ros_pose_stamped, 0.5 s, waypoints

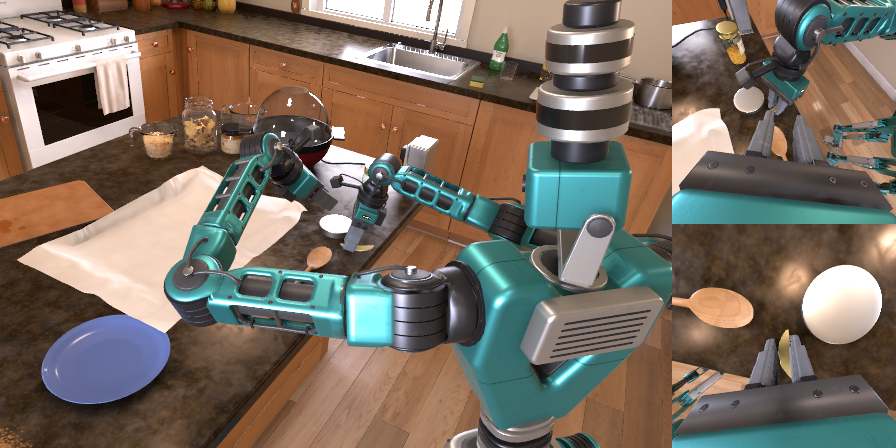R 545 125 15, 10 24 -97, 92 -38 0, 20. L 491 216 173, 26 -70 -66, -96 -26 -9, 29. Camera -408 508 700, 80 -29 -53, -28 -96 9
right_pose: {position: {x: 0.5447, y: 0.1250, z: 0.0153}, orientation: {x: -0.824, y: -0.552, z: -0.108, w: 0.072}}
right_gripper: {position: 0.0202}
left_pose: {position: {x: 0.4911, y: 0.2161, z: 0.1735}, orientation: {x: 0.714, y: -0.567, z: 0.349, w: 0.215}}
left_gripper: {position: 0.0287}

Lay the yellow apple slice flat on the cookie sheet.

right_pose: {position: {x: 0.5431, y: 0.1228, z: 0.0501}, orientation: {x: -0.843, y: -0.523, z: -0.100, w: 0.074}}
right_gripper: {position: 0.0197}
left_pose: {position: {x: 0.4911, y: 0.2161, z: 0.1734}, orientation: {x: 0.714, y: -0.567, z: 0.349, w: 0.215}}
